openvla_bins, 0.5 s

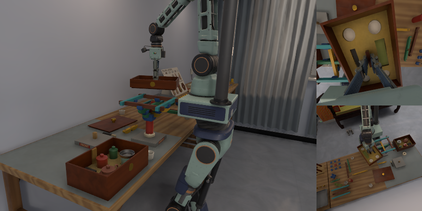R -14 -152 1290, -2 96 26, 19 -25 95, 11. Base. Camera 1273, 3 -97 -25

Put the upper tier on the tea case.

59 119 61 131 72 113 3 128 128 128
